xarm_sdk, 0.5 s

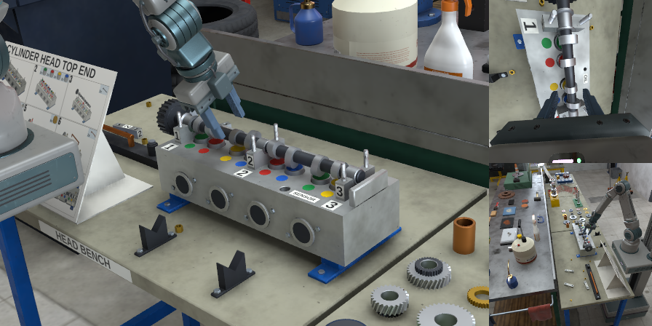R 384 -290 186, 40 -1 -92, 92 1 40, 48. Base. Camera -470 -1262 712, 61 67 -43, 71 -70 -9
arm.set_servo_cartesian([384.5, -290.4, 186.5, 156.4, 0.6, 90.2])
arm.set_gripper_position(368)
base.move(0.0, 0.0, 0.0)

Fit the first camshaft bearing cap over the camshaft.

arm.set_servo_cartesian([410.1, -240.5, 221.5, 158.7, -0.8, 87.4])
arm.set_gripper_position(710)
